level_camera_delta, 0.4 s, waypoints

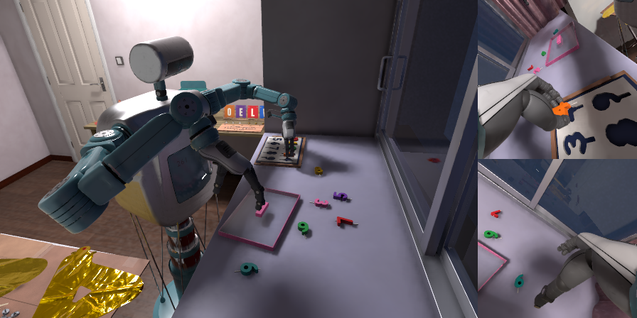R -28 376 544, 0 100 0, 86 0 -51, 96, tips 15 -12 123, 21 106 124, 4 106 125. L 179 570 1138, 0 100 0, -2 0 100, 27, tips 15 -24 124, 21 -67 125, 5 -67 126. Base. Camera 622, -3 46 89, 100 7 0

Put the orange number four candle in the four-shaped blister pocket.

R500500500 L499515501500502500486t502489497i500507498m500505499 B500500500
